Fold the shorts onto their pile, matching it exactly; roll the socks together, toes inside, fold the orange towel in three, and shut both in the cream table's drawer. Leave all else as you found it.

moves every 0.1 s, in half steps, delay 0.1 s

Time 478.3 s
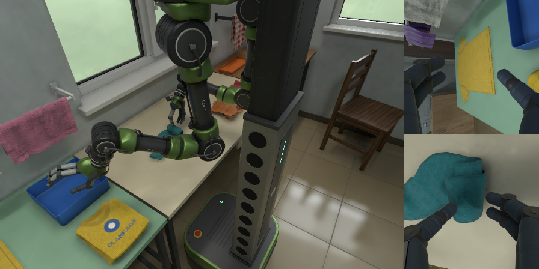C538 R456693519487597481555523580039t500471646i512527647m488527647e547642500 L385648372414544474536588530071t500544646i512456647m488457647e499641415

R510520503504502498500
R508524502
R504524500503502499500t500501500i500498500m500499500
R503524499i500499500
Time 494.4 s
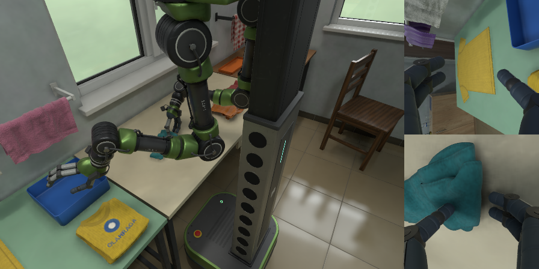C538 R450701509487596475543528586046t500468646i512531647m488531647e543642502 L385648372414544474536588530071t500544646i512456647m488457647e499641415

hold
hold
R501500498497500501500
R501500498495500501500t500505499i500497500m500497500
R500500496494500503500t500512497i500492498m500491498
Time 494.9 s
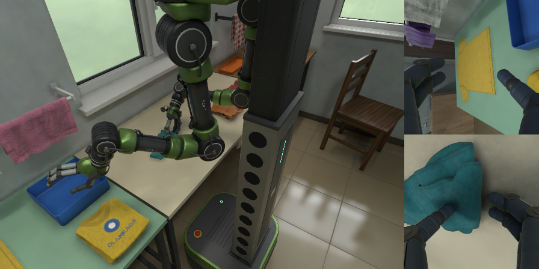C538 R450702509487596475543528586045t500468646i512531647m488531647e542642502 L385648372414544474536588530071t500544646i512456647m488457647e499641415

Rt500517495i500487497m500487497
R500500496496500502500t500521492i500483495m500483495
R500500496496500502500t500514495i500488497m500488497
R500500496494500503500t500493504i500504502m500504502
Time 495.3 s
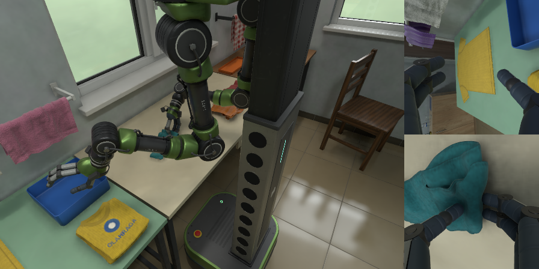C538 R450702508486595472543532585012t500487640i512517643m488516643e542642502 L385648372414544474536588530071t500544646i512456647m488457647e499641415

R499500497494500503500t500494505i500504503m500503503
R499500497494500503500t500498503i500501502m500501502
R499500497494500503500t500504500i500497500m500497500
R500498496494500503500t500507498i500494499m500494499
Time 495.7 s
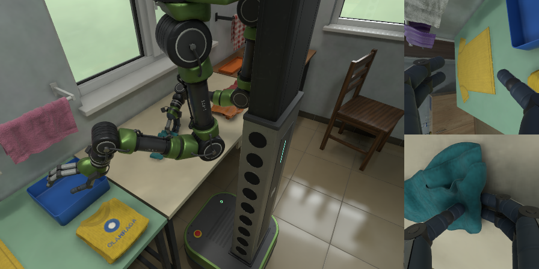C538 R449702507484593468542536583018t500484644i512519645m488518646e542642502 L385648372414544474536588530071t500544646i512456647m488457647e499641415

R500498496494500503500i500494499
R501500498494500503500m500496499
R501500498493500505500t500504499i500496499m500496499
R501500498493500505500
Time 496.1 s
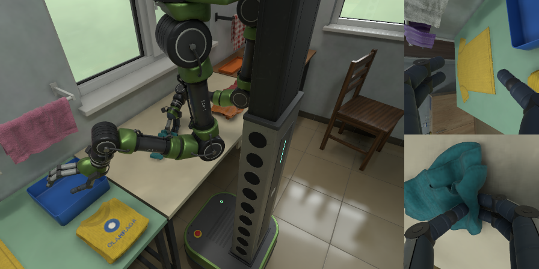C538 R449702507483592464541540582010t500488643i512514645m488514645e542642503 L385648372414544474536588530071t500544646i512456647m488457647e499641415

R501498498493500505500t500506499i500495499m500495499
R501498498493500505500t500510496i500492497m500492497
R501500498494500503500t500510496
R501500498495500501500i500493498m500493498
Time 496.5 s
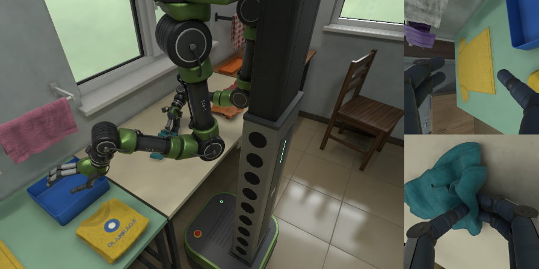C538 R449702507480589460540545580007t500489643i512513645m488512645e541642503 L385648372414544474536588530071t500544646i512456647m488457647e499641415

Rt500508497m500494498
Rt500507498i500495499m500495499
Rt500506498
Rt500505498m500496499
Rt500504498i500496499
Rt500503499i500497499m500497499
R501498498t500502500i500498500m500498500
R502496497503500499500
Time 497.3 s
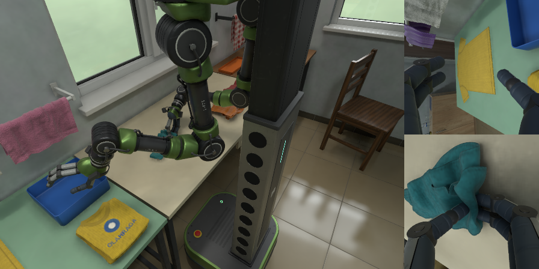C538 R449702506479588458540547579007t500488644i512513645m488512645e541642503 L385648372414544474536588530071t500544646i512456647m488457647e499641415

R500492496505500499500t500502500i500499500m500499500
R501486494512498495500
R500482493515496495500t500501500i500499500m500499500
R498478492518496492500t500501500
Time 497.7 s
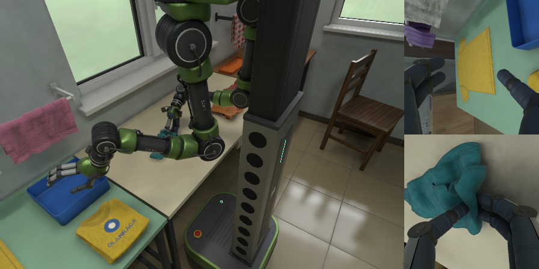C538 R449700506481591462540542581008t500488644i512514646m488513646e542642503 L385648372414544474536588530071t500544646i512456647m488457647e499641415

R497478489519496490500t500499500i500500501m500500501
R497478489519498490500
R497482489522496490500
R496484486524496491500m500499499
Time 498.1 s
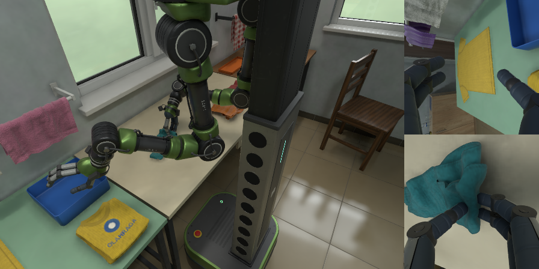C538 R448697504488596475540528587011t500486645i512515647m488514647e542642502 L385648372414544474536588530071t500544646i512456647m488457647e499641415

R496484486527496490500
R496486484528498488500
R496488484528498488500
R496490484528496488500
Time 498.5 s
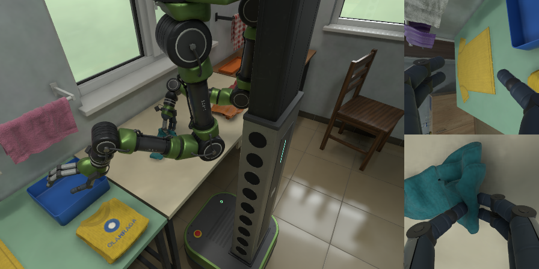C538 R447695502495599489540512591011t500486645i512515647m488513646e541642502 L385648372414544474536588530071t500544646i512456647m488457647e499641415

R496490484528496488500
R497492482528496488500
R495494481527498490500
R495494481527496490500
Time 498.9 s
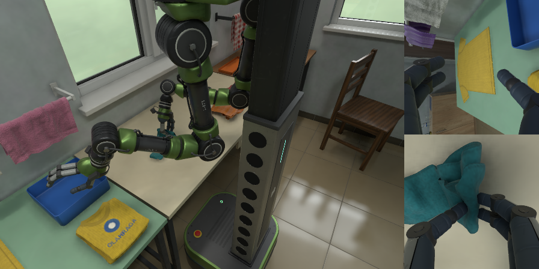C538 R446693499503600507538493592011t500486645i512515647m488513646e537642502 L385648372414544474536588530071t500544646i512456647m488457647e499641415

R496496479528496488500
R496496479528496488500
R495496481527496490500
R495498481528496491500
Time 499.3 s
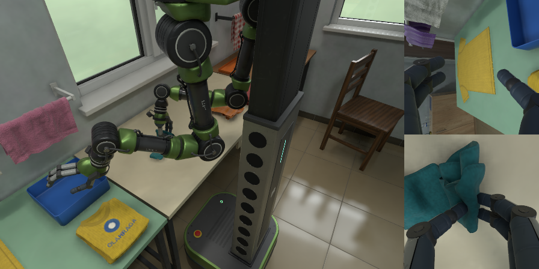C538 R445693496510596526534472590011t500486645i512515647m488513646e531641500 L385648372414544474536588530071t500544646i512456647m488457647e499641415

R495500481528496491500
R496502479528498491500
R495504481528498491500
R495506481527496490500
